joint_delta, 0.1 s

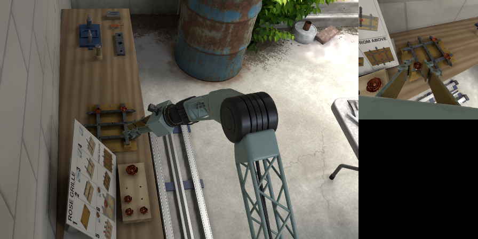R joints -8 51 90 78 34 62, 994 331 841, 33 61 -72, 87 -49 -1, 29. Torso joints 31. Base. Camera -32 452 2185, 61 -20 -77, -17 -98 11

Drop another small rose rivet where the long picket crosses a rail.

R502533422464507553471
